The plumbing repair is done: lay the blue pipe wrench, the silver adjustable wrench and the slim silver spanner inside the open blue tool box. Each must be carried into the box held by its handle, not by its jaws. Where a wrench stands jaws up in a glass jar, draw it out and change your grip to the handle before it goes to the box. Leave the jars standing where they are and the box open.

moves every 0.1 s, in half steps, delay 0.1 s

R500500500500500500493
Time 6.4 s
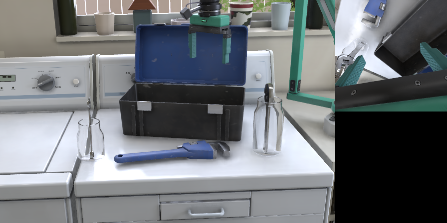C519 R530569565500600500425500567110

R490516488500506500500
R472540471500518500481
R453568450500530500500
R438586435500538500489
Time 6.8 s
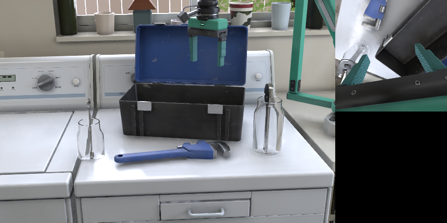C519 R527574562500600500431500572091

R431598427500544500500
R428604424500548500489
R428606422500550500500
R425606421501550502490
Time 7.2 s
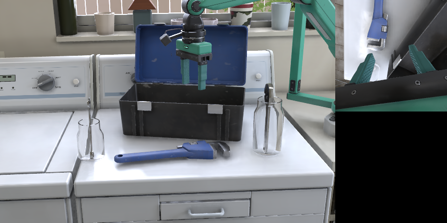C519 R516590550501600500451500587069

R428608422501548502500
R431612425501546502500
R444608440501538502500
R465600461501526502500
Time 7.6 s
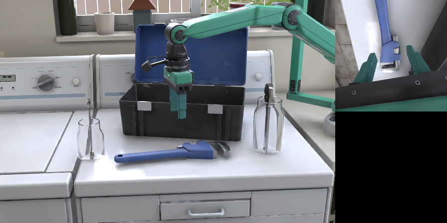C519 R505607538501600500475500597059

R481576481
hold
R497520497
hold
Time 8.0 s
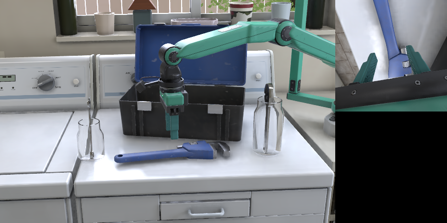C519 R502616535500600500481500598059

R500502500500500500500
hold
hold
R500514500
R498536501
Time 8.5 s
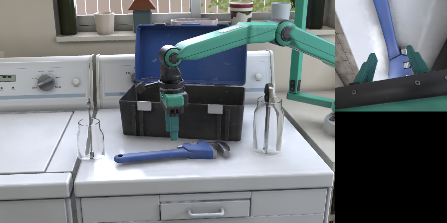C519 R502617535500600500481500598059

R500558500
R501570502
R501570502
R501566502
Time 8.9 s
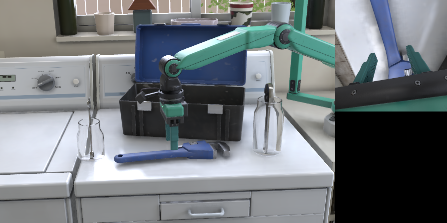C519 R502627536500600500481500598059

R498552501
R498536501
R500520500
hold
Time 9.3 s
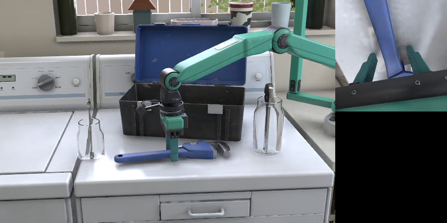C519 R502634536500600500481500598059

hold
R500502500500498500460
R500500500500498500460
R500500500500500500460
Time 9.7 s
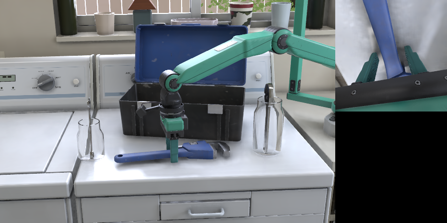C519 R502634536500600500480500598031

R500500500500500500469
hold
R502482499
R504456501
R509424501
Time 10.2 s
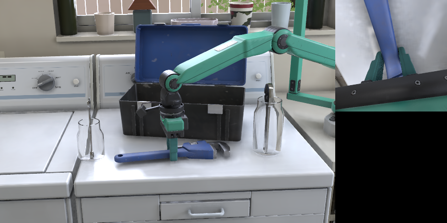C519 R503633536500600500480500598030

R516398503
R525386505
R529384506
R531384505
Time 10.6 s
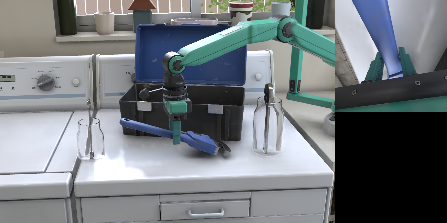C519 R506617536500600500480500598030

R531388507
R529396506
R525412505
R520436504
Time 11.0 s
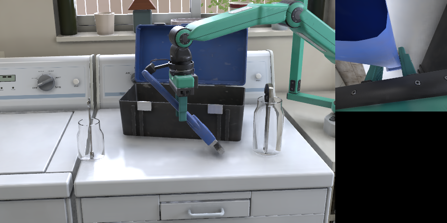C519 R510601537499600500480500598030

R511462503
hold
R502490499
hold
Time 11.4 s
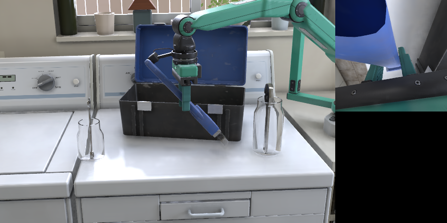C519 R511597537499600500480500598030

hold
R501490502501502497500
R500462508501506497500
R501428516499510498500
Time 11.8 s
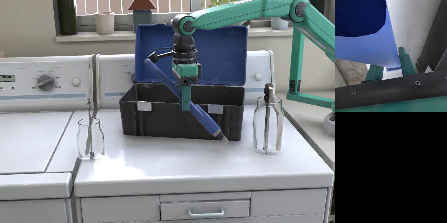C519 R511595538500600500481500598030

R501394529500516500500
R505376542500520500500
R508378567500520500500
R515392588500516500500
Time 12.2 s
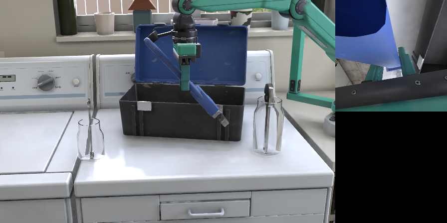C519 R512578544500600500490500600030

R522420611501512502500
R526450626500510500500
R529480635500508500500
R533504639501508497500
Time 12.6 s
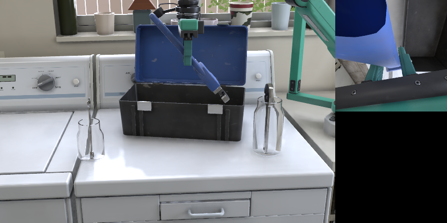C519 R515569562498600500496500600030

R531530635501508496500
R528554625501510496500
R521580602501508496500
R516600579501508496500
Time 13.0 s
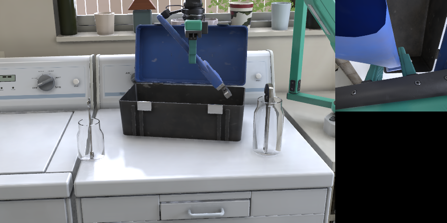C519 R519576583498600500501500600030

R511612549
R506616527
R499614511
R491610505501500496500
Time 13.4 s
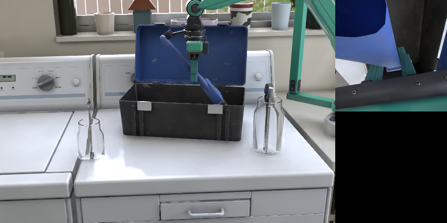C519 R520595589499600500503500600030

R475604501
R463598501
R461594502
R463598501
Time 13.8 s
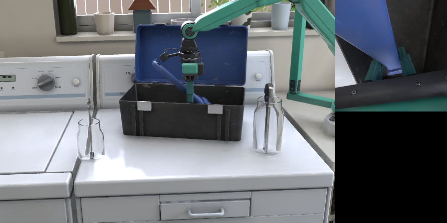C519 R516612589501600500503500600030

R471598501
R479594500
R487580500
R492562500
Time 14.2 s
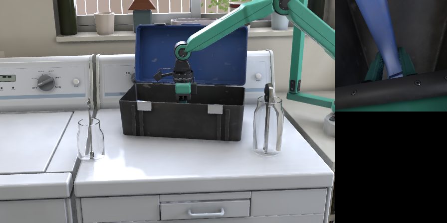C519 R511627589500600500503500600028

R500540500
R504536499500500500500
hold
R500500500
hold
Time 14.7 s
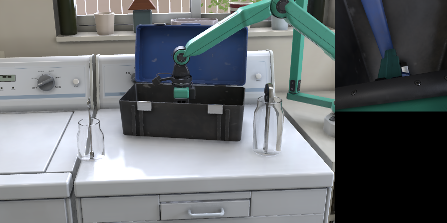C519 R510628590500600500503500600000

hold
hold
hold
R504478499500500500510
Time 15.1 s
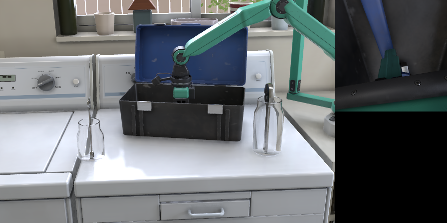C519 R510628590500600500503500600000

R507458496500500500540
R516448491501500502540
R525454486501498502540
R524470488
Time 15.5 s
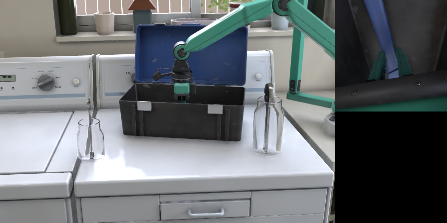C519 R512622589500600500503500600043

hold
R506494498500500500500
hold
hold
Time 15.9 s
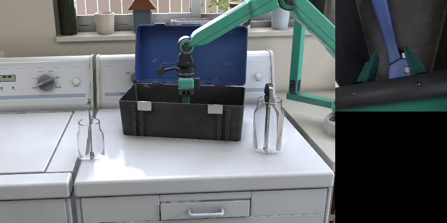C519 R514620588499600500503500600051

hold
R500526500
R500552500
R500572500500498500500
R500572500
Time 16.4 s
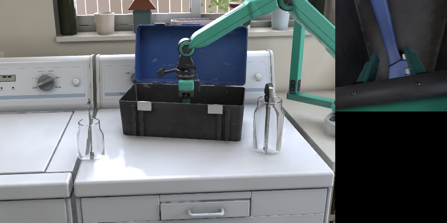C519 R514624588500600500503500600051

R500554500
R500536500
hold
hold
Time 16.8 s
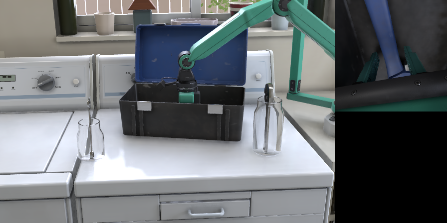C519 R514633588499600500502500600051

hold
R500502500500500500460
R500500500500500500460
R500500500500500500460
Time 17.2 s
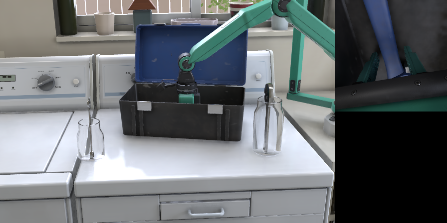C519 R514633588499600500502500600032

R500500500500500500490
R501494502500500500490
R503470501500500500490
R509440501
R515406500
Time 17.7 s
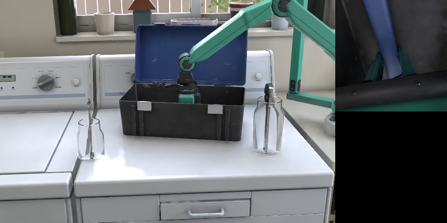C519 R514632588499600500502500600030

R521382500
R523374499
R525374499
R523374499
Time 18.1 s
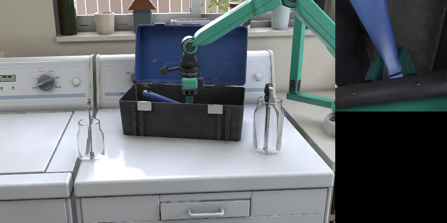C519 R517615588499600500502500600030

R521374500
R518374498
R519374500
R516374499
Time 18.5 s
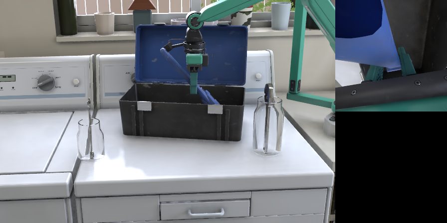C519 R521595588499600500502500600029

R515378500
R515390500
R513408500
R508440500
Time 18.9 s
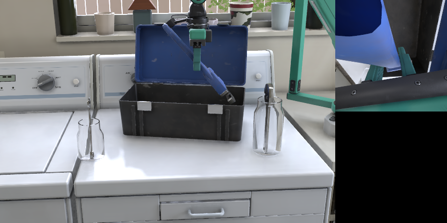C519 R523577588499600500502500600029

R504466501
hold
hold
hold
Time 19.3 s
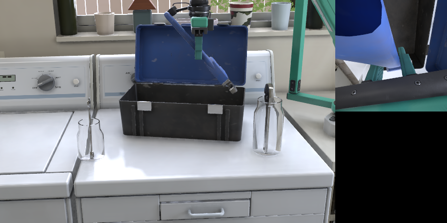C519 R524572588498600500502500600029

R500494500501500496500
hold
hold
hold
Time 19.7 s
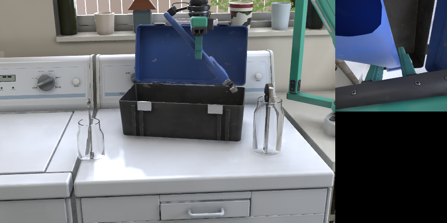C519 R524572588500600500502500600029

R493526504
R486558509499502498500
R484590509
R488606508499504498500
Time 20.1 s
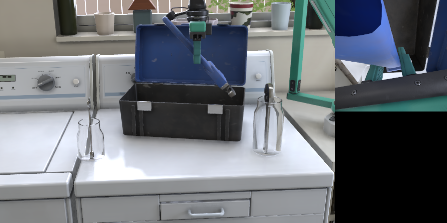C519 R522579589499600500502500600029

R493612504
R495610504
R490606501
R484600501
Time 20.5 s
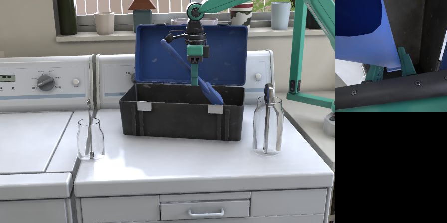C519 R520598589499600500504500600029

R471594501
R463590501
R463590501
R467594502
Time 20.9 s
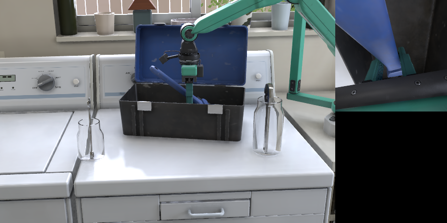C519 R515613589501600500504500600030

R473592502
R481588500
R487574500
R494558500
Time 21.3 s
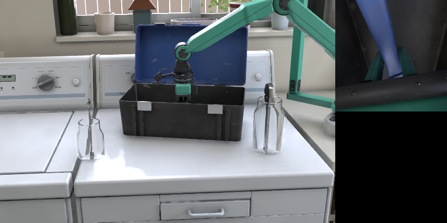C519 R512628590500600500504500600030

R496534499
R498516501
hold
hold
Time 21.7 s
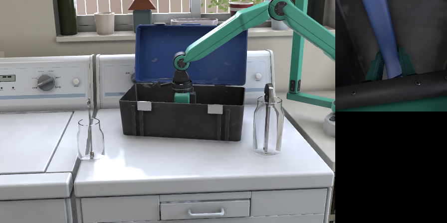C519 R511633590501600500504500600029

hold
R500500500501500502511
hold
hold
hold
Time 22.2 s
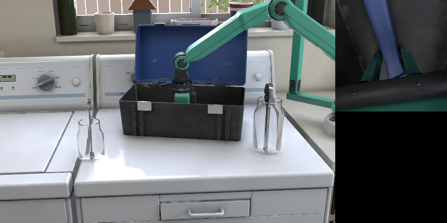C519 R511633590500600500504500600040

R502496499
R502466499
R502428499
R503392497
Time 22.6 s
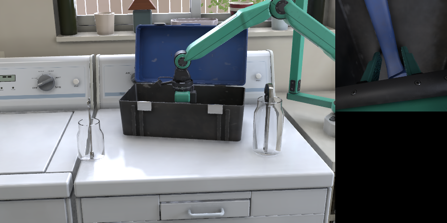C519 R511628590500600500504500600040

R510370493500500500504
R532366482
R555374468500502500510
R579392452
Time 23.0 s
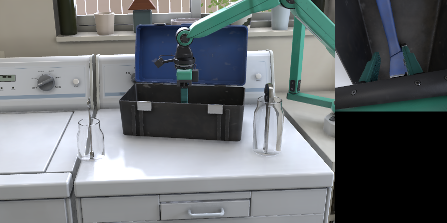C519 R515608587499600500504500600050

R594406439500502500505
R604418430
R608424424499500498506
R610428422
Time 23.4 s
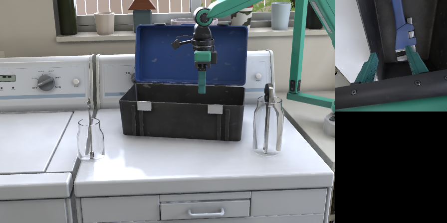C519 R531593577499600500505500600061

R609430420499498498505
R609430418499496498500
R609430418499494498505
R611432418499492498500
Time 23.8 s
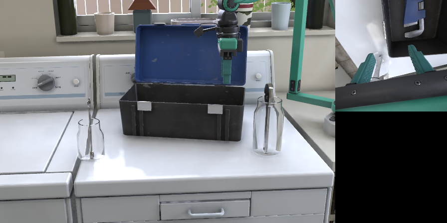C519 R548582564499600500503500600071

R611434418500492500506
R611438418500490500500
R607448421500490500500
R582486439500490500500
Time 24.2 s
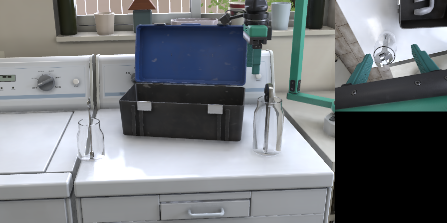C519 R565572551499600500498500600077

R553522461
R525534480
hold
hold
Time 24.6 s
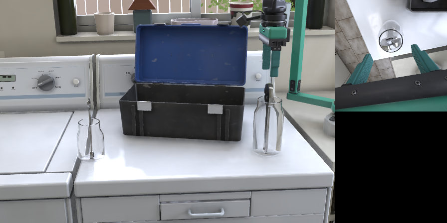C519 R572575546499600500495500600077

hold
hold
hold
R500522500
R500542500
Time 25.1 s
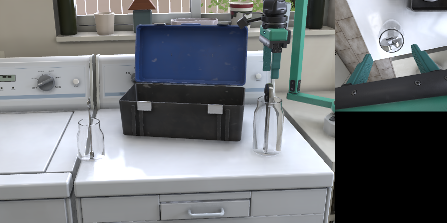C519 R572576545499600500495500600077

R500560500
R499566498
R500564500
R500556500
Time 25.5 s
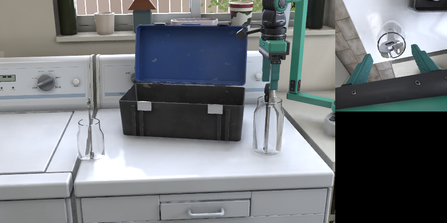C519 R572586545499600500495500600077

R500542500
R500528500
hold
R502506499
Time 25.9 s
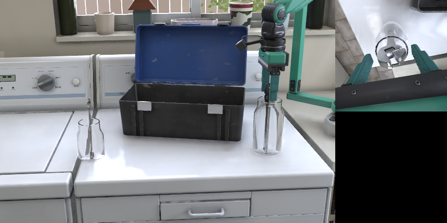C519 R572591545499600500495500600077

hold
R500502500500500500460
R500500500500500500460
R500500500500500500460
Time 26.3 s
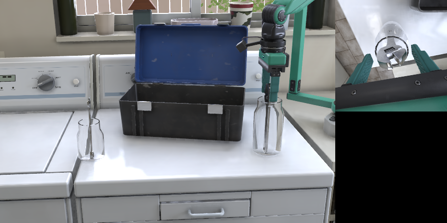C519 R572592545499600500495500600076

R500500500500500500460
R500500500500500500460
R500500500500500500490
R500496500500500500490
R500472500500500500490
R500444500
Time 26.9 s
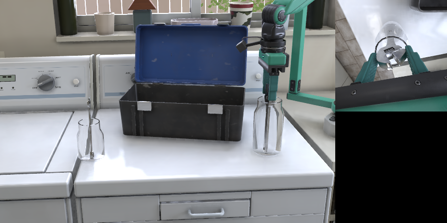C519 R572591545499600500495500600055

R500412500
R500392500
R500380500
R500374500
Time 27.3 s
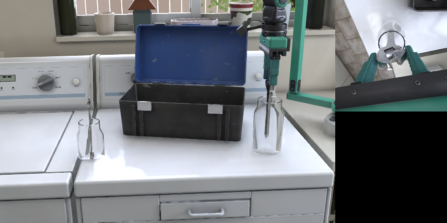C519 R572576545499600500495500600055

R500372500
R502372499
R502386499
R502406499
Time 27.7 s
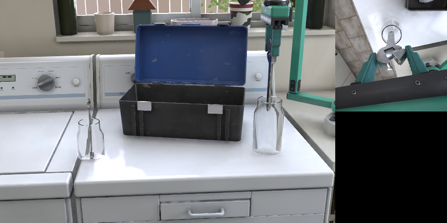C519 R572556545499600500495500600055

R500438500
hold
hold
hold
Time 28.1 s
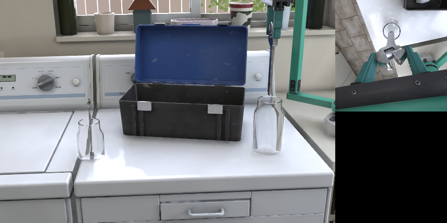C519 R572548545499600500495500600055

hold
hold
R470494491497498505500
R435494478495494510500
R398500467491490518500
